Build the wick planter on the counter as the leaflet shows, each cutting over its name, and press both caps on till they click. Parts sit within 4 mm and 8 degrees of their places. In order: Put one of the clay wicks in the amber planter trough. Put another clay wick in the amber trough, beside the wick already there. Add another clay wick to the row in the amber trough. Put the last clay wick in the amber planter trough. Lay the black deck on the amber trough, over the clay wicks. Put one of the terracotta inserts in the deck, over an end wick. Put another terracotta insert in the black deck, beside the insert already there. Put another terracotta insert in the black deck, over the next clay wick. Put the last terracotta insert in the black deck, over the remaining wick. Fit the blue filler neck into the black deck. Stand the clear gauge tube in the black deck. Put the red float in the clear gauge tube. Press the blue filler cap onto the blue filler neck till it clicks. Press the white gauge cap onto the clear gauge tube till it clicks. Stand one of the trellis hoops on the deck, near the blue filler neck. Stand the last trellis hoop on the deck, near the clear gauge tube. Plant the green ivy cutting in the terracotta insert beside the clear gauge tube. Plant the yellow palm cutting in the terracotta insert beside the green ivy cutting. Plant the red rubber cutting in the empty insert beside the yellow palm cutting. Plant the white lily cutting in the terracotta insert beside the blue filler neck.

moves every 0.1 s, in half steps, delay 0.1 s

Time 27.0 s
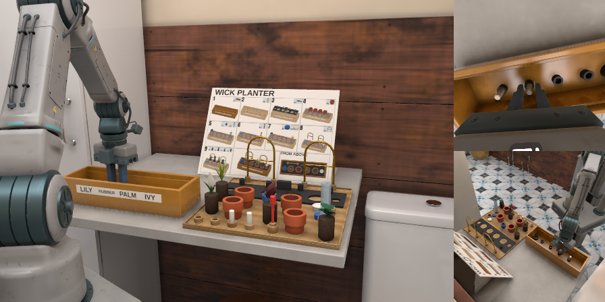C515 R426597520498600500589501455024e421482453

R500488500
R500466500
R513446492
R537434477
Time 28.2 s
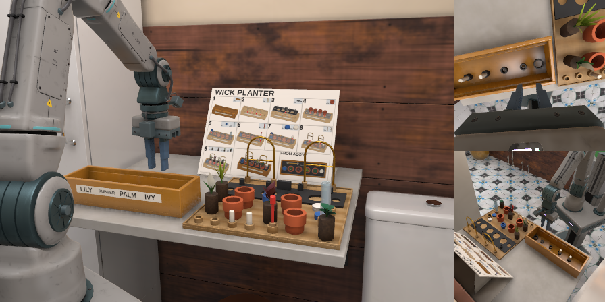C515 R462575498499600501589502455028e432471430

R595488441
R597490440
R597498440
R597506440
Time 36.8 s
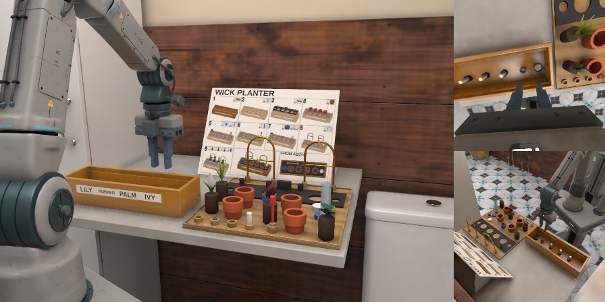C515 R464575500499600501591501458028e432471432

R594486440
R594490440498502499500
R594496440498502499500
R594500440
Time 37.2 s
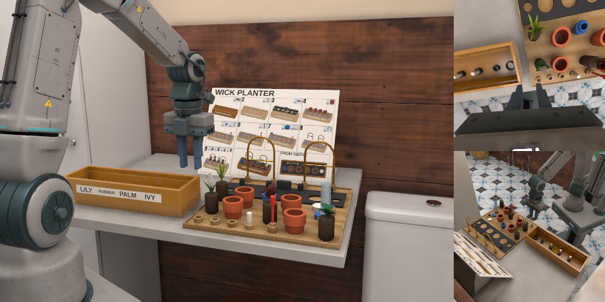C515 R483573488499600501590501457028e437470427

R594506440500502500500
R594512440
R589526444
R582546449498502499500e541520525
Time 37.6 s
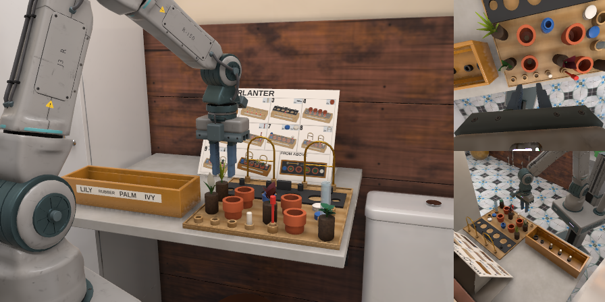C515 R502575476499600501590501456028e444472428

R564560460e541522532
R537566477
R515554489
R505538496
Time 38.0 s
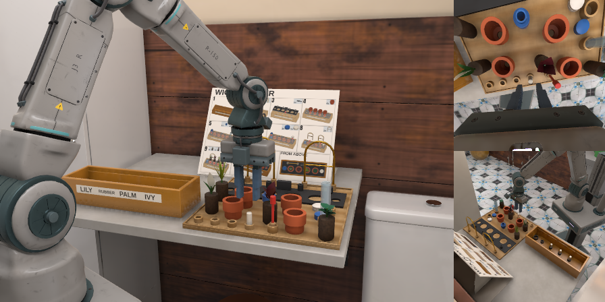C515 R512588470499600501589501455028e452476434

R500520500
R499510502
hold
R500502500
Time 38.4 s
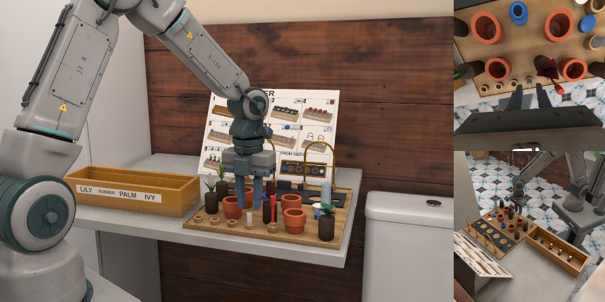C515 R512591470500600501589501455028e453477435

hold
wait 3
R500512500502500501500
R500524500
R501530498
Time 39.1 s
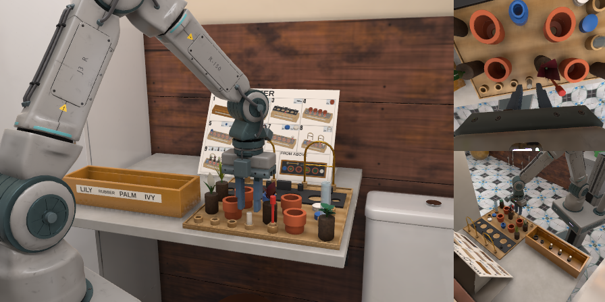C515 R512593470499600501589501455028e454478435

R501528498
R498520499
R498514499
hold
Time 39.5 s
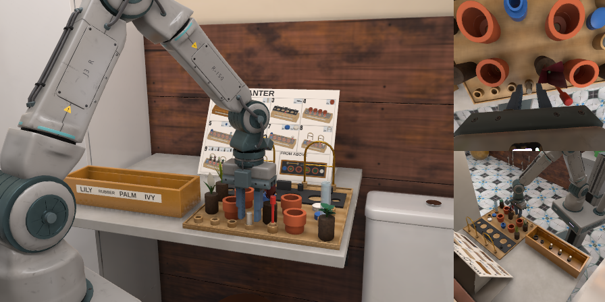C515 R512598470499600501589501455028e456480438

hold
hold
R500500500500500500472
hold
hold
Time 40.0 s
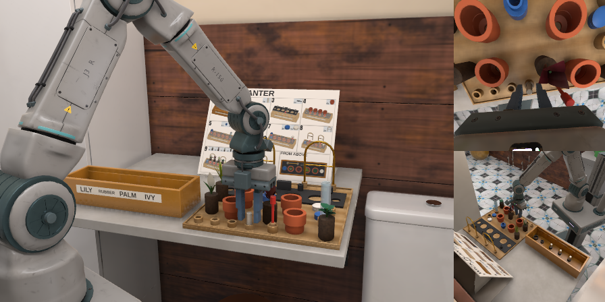C515 R512598470499600501589501455011e456480438

hold
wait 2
R500482500
R499462502
R496438502
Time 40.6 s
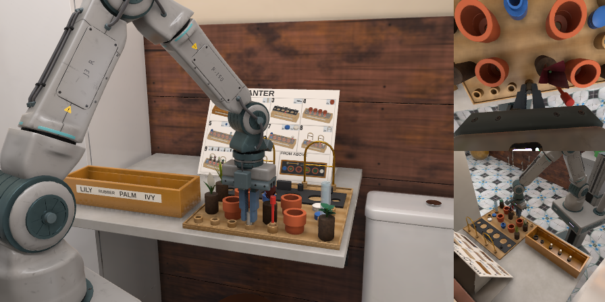C515 R512596470499600501589501455011e455478436

R491424506
R478412516
R461412529
R442426542
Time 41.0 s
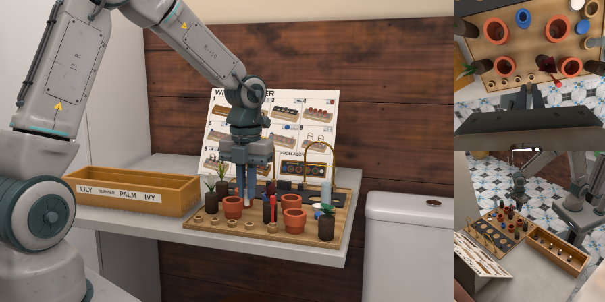C515 R509580472499600501589501455011e446473429

R429442549
R420462555
R416476560
R415490562
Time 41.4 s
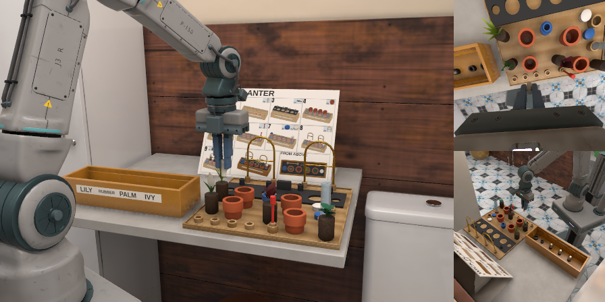C515 R493569483499600501589501455011e439470426

R412500562
R412508562
R413516560
R416526560
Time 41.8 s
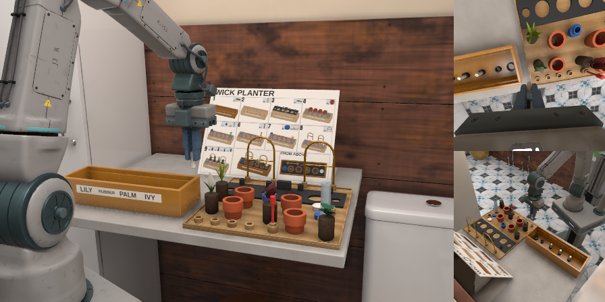C515 R475569495499600500589501455011e434471429

R420538558500502500500
R430556551
R444570539
R466572522e493522547
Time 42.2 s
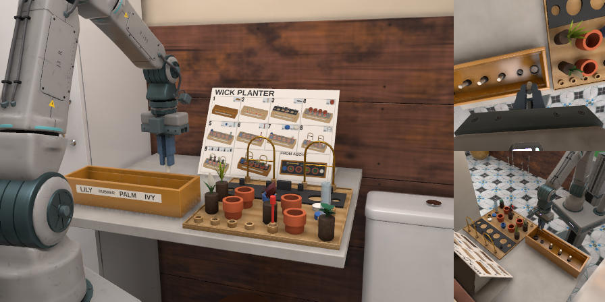C515 R459578507499600500589501454011e432474439

R485564511e496520539
R495544504
R499526502
R500512500
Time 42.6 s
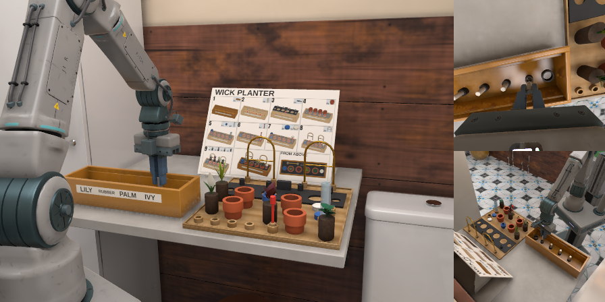C515 R456590509499600500589501454011e432477445

R500506500
hold
R501502498
hold
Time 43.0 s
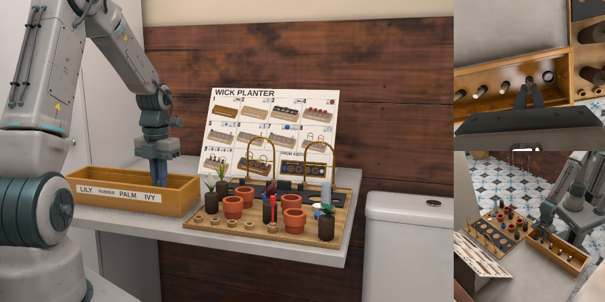C515 R456591509499600500589501454011e432478445

hold
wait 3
R498508499
R498516499
R500520500
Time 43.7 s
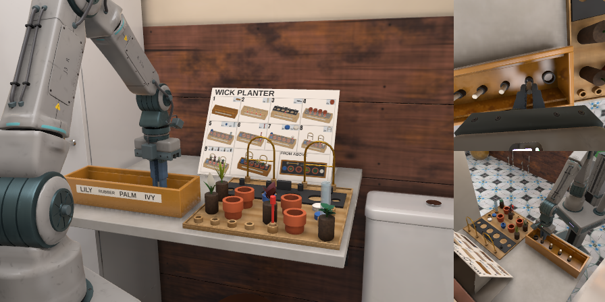C515 R456593509499600500589501454011e432478446

R500518500
R500518500
R500516500
R500510500
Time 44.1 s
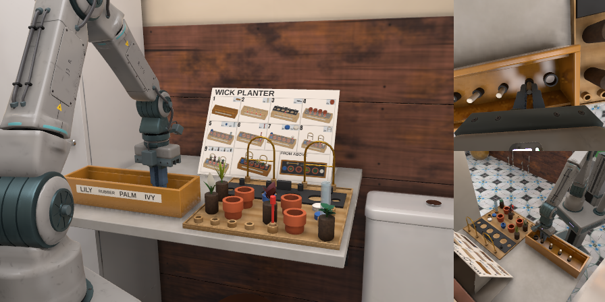C515 R456596509499600500589501454011e433479448

hold
hold
R500502500500500500513
hold
